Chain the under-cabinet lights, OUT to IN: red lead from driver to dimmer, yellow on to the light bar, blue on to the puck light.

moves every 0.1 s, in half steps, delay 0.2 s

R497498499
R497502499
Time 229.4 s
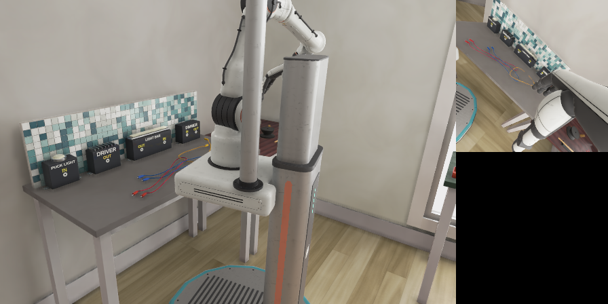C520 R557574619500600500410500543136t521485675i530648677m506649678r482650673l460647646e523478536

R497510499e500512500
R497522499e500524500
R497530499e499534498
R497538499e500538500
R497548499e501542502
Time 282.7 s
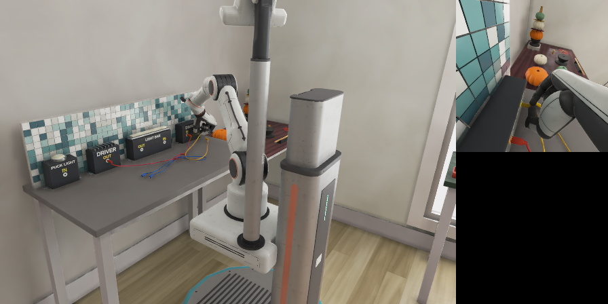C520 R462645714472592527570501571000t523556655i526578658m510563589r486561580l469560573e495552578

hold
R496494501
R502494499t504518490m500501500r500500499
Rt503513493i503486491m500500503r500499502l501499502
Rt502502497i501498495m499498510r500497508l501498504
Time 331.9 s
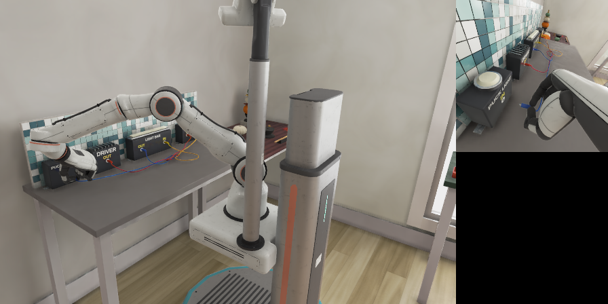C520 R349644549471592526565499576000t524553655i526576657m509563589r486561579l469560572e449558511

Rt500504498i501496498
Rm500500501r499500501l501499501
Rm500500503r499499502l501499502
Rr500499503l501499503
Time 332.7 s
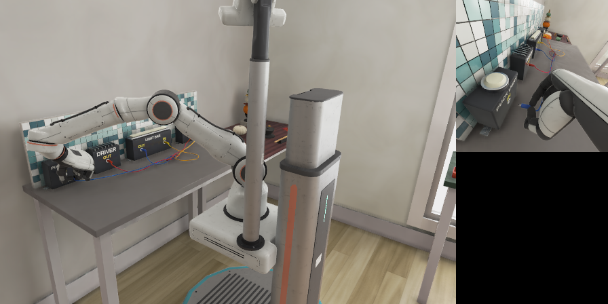C520 R347645551470592527565499576000t524553655i526577657m509563593r486560583l469558575e447560511

R480498516501506502500
R486498514501504502500
R491498510
R494498508
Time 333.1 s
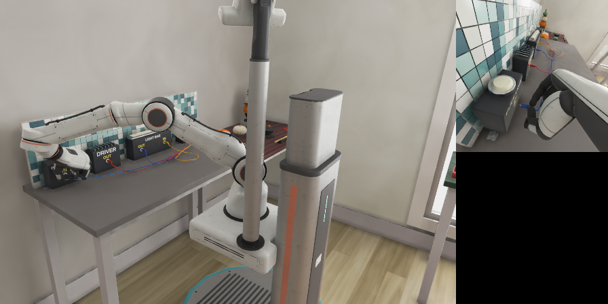C520 R343645554472592528569499572000t524553655i526577657m509562593r486560583l470558575e443566513

R496498506
hold
hold
R496496506t502505498i501495497m500501499r500501499l500500499
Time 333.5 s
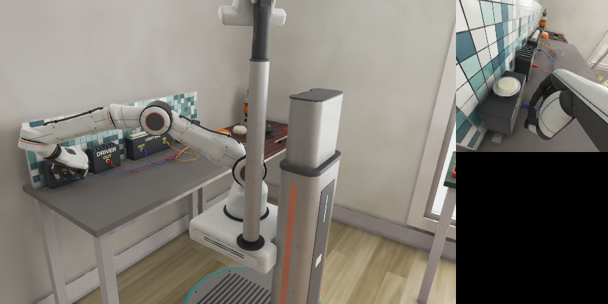C520 R341645555472592528569499572000t524553655i526577657m509562593r486560583l470558575e442568513

R491496510t502508496i502491495r500500499
R488496513t502513494i502487493
R488498513t503518491i503482490m500500499r499500499l501501499
R491496512t504519491i504481489m500500498r499501498
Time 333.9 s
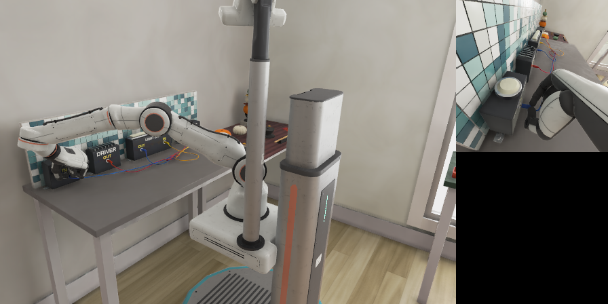C520 R340644556472592528569499572000t523553654i526577657m509563592r486560582l469558574e441570514

Rm500501498l500501499
Rt504518490m500501498r500501498
Rl500500499
R495496510
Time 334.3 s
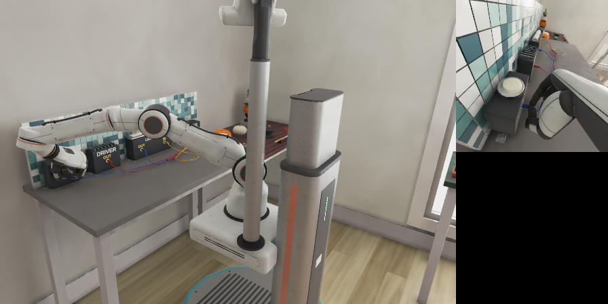C520 R339645556472592528569499572000t523554655i526577658m509564590r486561580l469559573e440571514

R500496506
R503496501t503514493i503485491
R503496501t501505498i501495498
Rt500499500i500501500
Ri500502500
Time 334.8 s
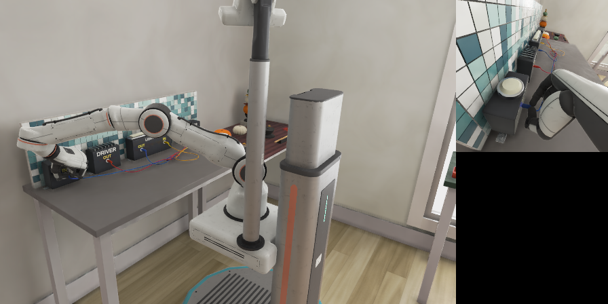C520 R340645556471591529569499572000t523554655i526577658m509564590r486561580l469559572e441570513

Rt500498500i500503500
R503498501t500497500i500503500
Rt500494500i499507500m500499502r500499502l500499502
Rt501496499i499506499m500499508r500496505
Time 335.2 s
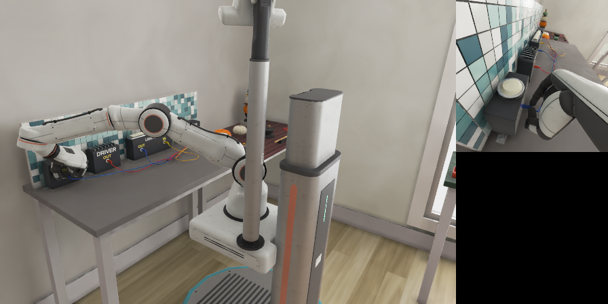C520 R339644556471591528569499572000t523552655i526580658m509564590r486561580l469559572e441570514

Rt501498500i499503499m500497511r500498508l501498507
Rt501500500m499499510r500499506l501499504
Rm499500507r500500503l502497505
Rm500500503r500500503l501498504
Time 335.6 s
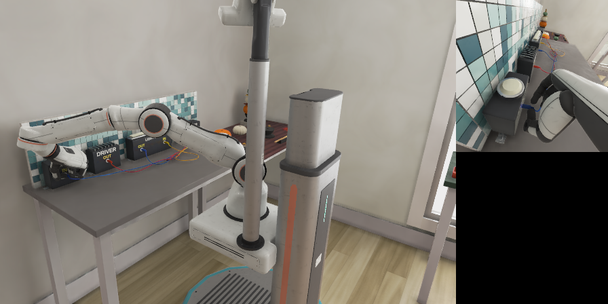C520 R340644556471592528569499572004t523548655i525586657m509561599r486558586l469557577e441570514

Ri500499500m500500503r500500503l501498504
Rr500500503l501500503
Rr500500503
R504496499t501497500i500502500r500500503l500501502
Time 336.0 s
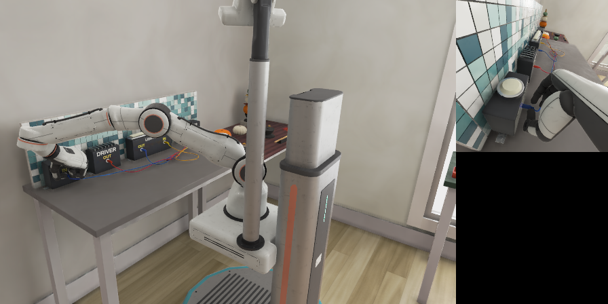C520 R340644556471592528569499572004t524548655i525586657m509561605r486558591l470555583e441570514

R508488497t500494500i499506499
R513478493t500494500
R528464482
R544456468i500501500
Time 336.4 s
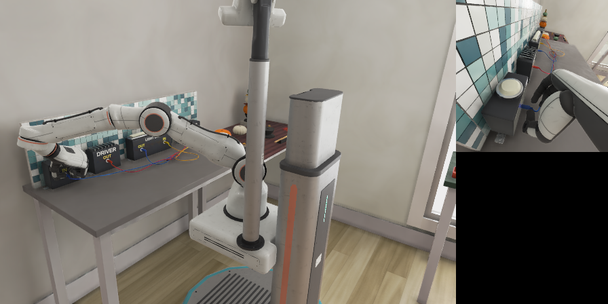C520 R341642555471591528569499572013t524542655i525591656m509562605r486558594l470555585e442568513

R561448455
R571446450
R574440446
R571438448
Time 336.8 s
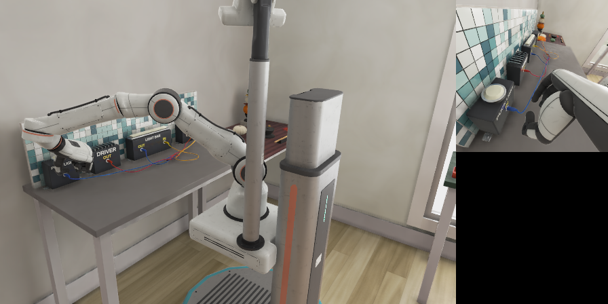C520 R352632546470591528569500573014t524541655i525591656m509562605r486558594l470555585e453553510

R563442455
R554450462
R539464473
R524478483
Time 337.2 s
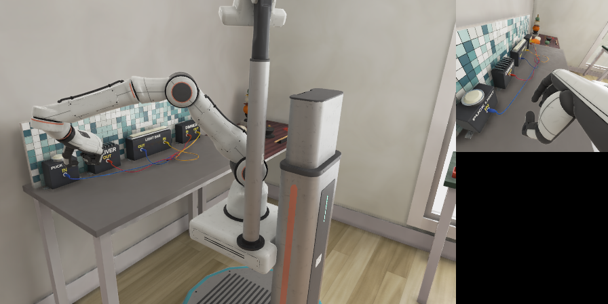C520 R366619535470591528569500573014t524541655i525591656m509562605r486558594l470555585e465541507

R511490494
hold
hold
hold
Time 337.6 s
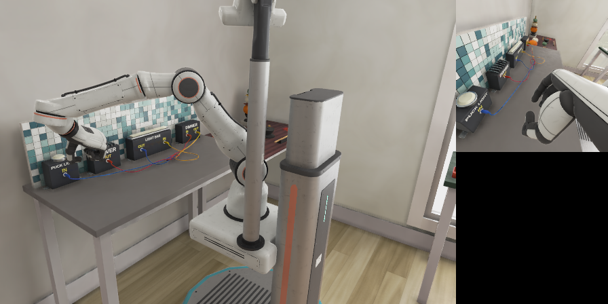C520 R368617534471591528569499572014t524541655i525591656m509562605r486558594l470555585e468540507

hold
hold
hold
hold
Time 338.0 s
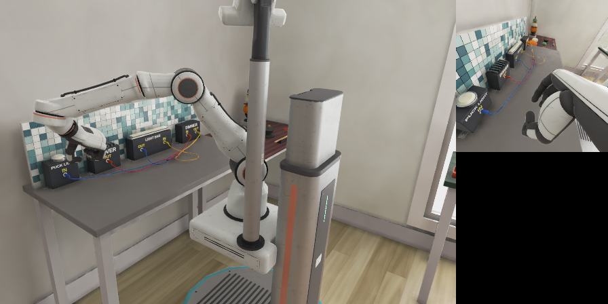C520 R368617534471591529569499572014t524541655i525591656m509562605r486558594l470555585e467540507

hold
hold
hold
hold
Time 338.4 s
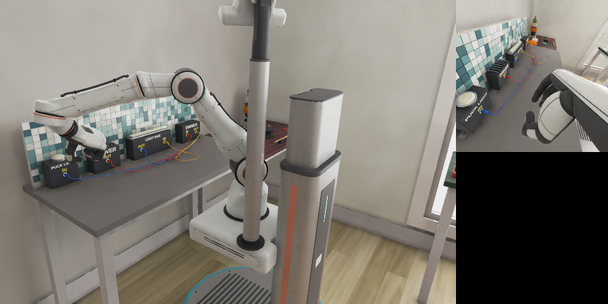C520 R368617534471591529569499572014t524541655i525591656m509562605r486558594l470555585e467540507

done
